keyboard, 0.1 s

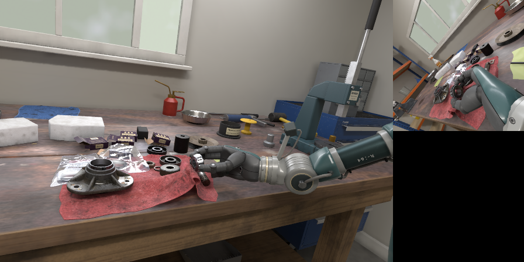R 40 219 539, -89 14 -42, -43 0 90, 32, tips 14 24 124, 24 71 125, 6 71 125, -10 42 56, -22 42 51. Camera 1147, 4 26 96, 99 -15 0

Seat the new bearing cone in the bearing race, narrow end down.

> d1 f2 i3 l7 x15
